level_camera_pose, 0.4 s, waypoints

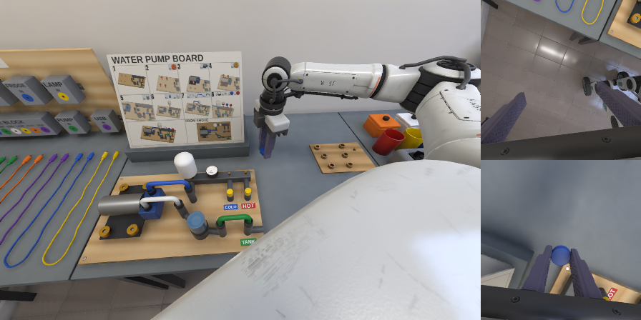R 85 429 415, 0 100 1, 34 1 -94, 32. L -502 242 -104, 0 100 0, 83 0 56, 128. Base. Head -34 49. Camera 512, 0 76 66, 100 0 0
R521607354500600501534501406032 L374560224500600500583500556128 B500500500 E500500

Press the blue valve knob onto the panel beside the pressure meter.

R498605337500600500553500415000
